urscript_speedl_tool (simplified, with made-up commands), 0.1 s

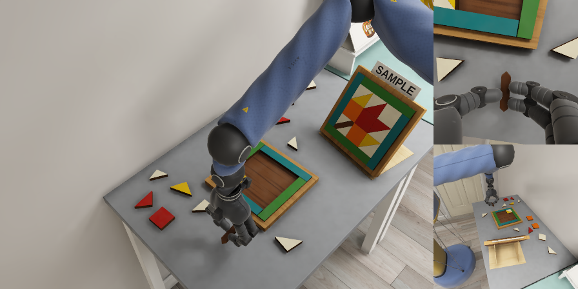R -20 996 580, -1 100 0, 76 0 -66, 9, tips 0 -17 159, 15 14 160, -15 14 160. Base. Camera 1045, -4 74 67, 100 6 0

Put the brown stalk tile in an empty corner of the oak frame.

speedl(in_tool([0.232, 0.013, -0.008, 0.01, -0.01, -1.03]), a=5)
rq_move(255)
set_thumb([0.000, 0.000, 0.000])
set_index([0.000, 0.000, 0.000])
set_middle([0.000, 0.000, 0.000])
set_base([0.000, 0.000, 0.00])
